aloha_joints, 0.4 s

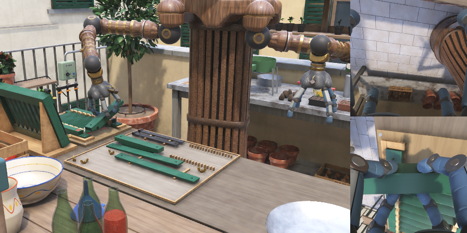R joints 86 95 -111 123 96 -82 90, 402 -467 119, -30 5 -95, 54 -82 -21, 60, tips 0 -39 178, 37 -3 177, -3 40 177, -41 3 177. L joints 105 81 -83 130 88 -101 154, 395 549 244, 0 0 -100, 63 -77 0, 195, tips 0 110 179, 110 0 179, 0 -110 179, -110 0 179. Torso joints 394. Base. Camera 2085 582 728, -89 -35 -31, -37 93 1
[1.828, 1.421, -1.446, 2.271, 1.534, -1.764, 2.688, 1.00, 0.000, 0.110, 0.179, 0.110, 0.000, 0.179, 0.000, -0.110, 0.179, -0.110, 0.000, 0.179, 1.495, 1.660, -1.934, 2.143, 1.670, -1.433, 1.563, 0.31, 0.000, -0.039, 0.178, 0.037, -0.003, 0.177, -0.003, 0.040, 0.177, -0.041, 0.003, 0.177, 0.394, 0.000, 0.000, 0.000]

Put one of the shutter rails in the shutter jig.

[1.826, 1.423, -1.443, 2.270, 1.537, -1.766, 2.689, 1.00, 0.000, 0.110, 0.179, 0.110, 0.000, 0.179, 0.000, -0.110, 0.179, -0.110, 0.000, 0.179, 1.583, 1.677, -1.899, 2.261, 1.527, -1.323, 1.667, 0.23, 0.000, -0.027, 0.173, 0.022, 0.007, 0.171, 0.006, 0.025, 0.171, -0.024, -0.009, 0.170, 0.393, 0.000, 0.000, 0.000]
